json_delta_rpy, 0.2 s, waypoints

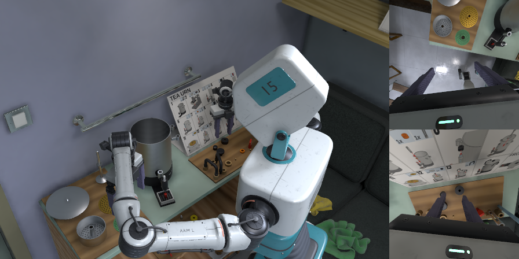R 460 -439 83, 0 0 -100, -61 -79 0, 52. L 478 240 291, 0 0 -100, 0 -100 0, 128. Base. Camera -160 923 1384, 37 -66 -65, -86 -51 1

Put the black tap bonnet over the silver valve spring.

{"right": {"position": {"x": -2.9, "y": -23.7, "z": -37.3}, "rotation": {"roll": -0.3, "pitch": -0.1, "yaw": 0.0}}, "left": {"position": {"x": 0.1, "y": 0.1, "z": -0.2}}}
